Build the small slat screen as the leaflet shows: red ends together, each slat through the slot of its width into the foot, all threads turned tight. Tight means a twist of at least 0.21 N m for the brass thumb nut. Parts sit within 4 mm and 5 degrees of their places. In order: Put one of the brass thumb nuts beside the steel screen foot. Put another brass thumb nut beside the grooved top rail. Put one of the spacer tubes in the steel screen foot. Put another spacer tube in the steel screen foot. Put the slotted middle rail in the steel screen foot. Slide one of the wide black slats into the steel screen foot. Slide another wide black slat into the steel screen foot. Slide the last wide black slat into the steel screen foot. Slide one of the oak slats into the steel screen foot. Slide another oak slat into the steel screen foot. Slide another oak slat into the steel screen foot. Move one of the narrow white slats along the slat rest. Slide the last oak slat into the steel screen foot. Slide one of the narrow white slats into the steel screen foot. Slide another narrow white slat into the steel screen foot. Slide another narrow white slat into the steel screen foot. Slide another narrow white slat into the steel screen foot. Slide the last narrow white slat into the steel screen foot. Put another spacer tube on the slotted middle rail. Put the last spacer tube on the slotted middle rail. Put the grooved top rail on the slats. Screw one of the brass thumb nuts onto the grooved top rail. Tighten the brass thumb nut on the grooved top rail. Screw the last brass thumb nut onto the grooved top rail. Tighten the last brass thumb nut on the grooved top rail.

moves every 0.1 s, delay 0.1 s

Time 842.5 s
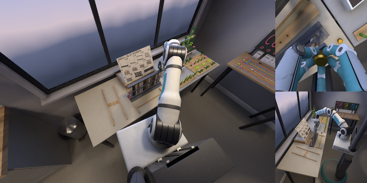C557 R563691449500600500542500409024t500480646i519493646m512516646r489516645l481494646e545584359

R500498498500531500500t500501500i500501500m500500501r501500500l500501500
R499498498500518500500t500499500i501500500m500501500r500501500l499500500
R499498498500507500500m501501500r500501500
Rt500500499i501500499l500500499
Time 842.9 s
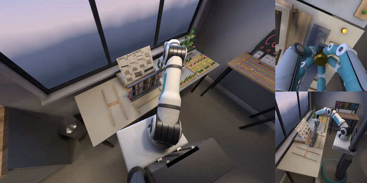C557 R563691449500600500502500400027t500478647i520493646m513517647r489517645l479494647e545584359

R500499499t500499499m501501499r499501499l499500499
Rt500496500i504499500m503504500r497504500l495498500
Rt500495500i505499500r496504501
Rm502504500
